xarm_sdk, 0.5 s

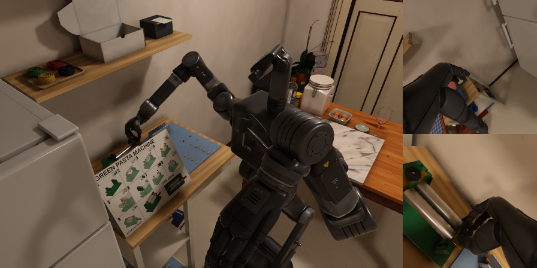R 260 -653 145, -1 0 -100, 55 -84 0, 25, tips 22 25 124, 21 68 126, -1 63 126, -10 41 62, -22 41 56. L 514 322 622, 0 0 -100, -100 0 0, 96, tips 15 12 123, 21 -106 124, 4 -106 125, -13 -107 122, -28 -104 102. Base. Camera 746 514 1090, -50 -62 -61, -77 63 -2
right.set_servo_cartesian([260.4, -653.1, 144.5, -179.7, 0.6, 33.3])
right.set_gripper_position(223)
right.move_thumb(21.6, 25.4, 124.5)
right.move_index(20.6, 68.3, 125.8)
right.move_middle(-1.0, 62.8, 125.8)
right.move_ring(-9.9, 40.9, 62.3)
right.move_little(-22.0, 40.6, 56.0)
left.set_servo_cartesian([513.9, 322.3, 621.8, 179.9, 0.2, -90.0])
left.set_gripper_position(850)
left.move_thumb(15.0, 12.0, 123.1)
left.move_index(21.1, -105.7, 124.2)
left.move_middle(4.0, -106.2, 125.3)
left.move_ring(-12.5, -106.9, 121.5)
left.move_little(-28.1, -104.4, 102.2)
base.move(0.0, 0.0, 0.0)

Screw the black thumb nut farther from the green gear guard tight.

right.set_servo_cartesian([260.2, -653.5, 144.0, -179.7, 0.6, 33.3])
right.set_gripper_position(135)
right.move_thumb(8.4, 33.3, 123.6)
right.move_index(29.5, 56.2, 125.1)
right.move_middle(11.8, 64.6, 124.9)
right.move_ring(-9.9, 40.9, 61.4)
right.move_little(-21.8, 40.6, 56.1)
left.set_servo_cartesian([514.0, 321.6, 622.0, 179.9, 0.2, -90.0])
base.move(0.1, 0.1, 0.0)
